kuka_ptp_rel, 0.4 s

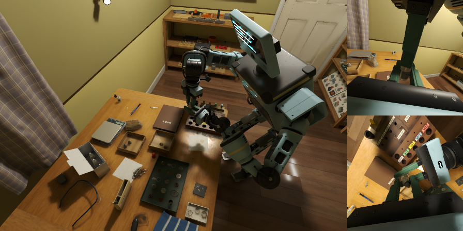R joints 140 4 -79 69 100 -106 -133, 547 14 210, 0 0 -100, -36 93 0, 27. L joints 82 35 -50 122 33 -30 26, 557 2 176, 59 -81 -1, -81 -59 -2, 22. Torso joints 264. Base. Camera 806 665 843, -17 -67 -72, -97 25 0

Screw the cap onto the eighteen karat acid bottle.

R: GRIP(0.1)
L: GRIP(12.3)
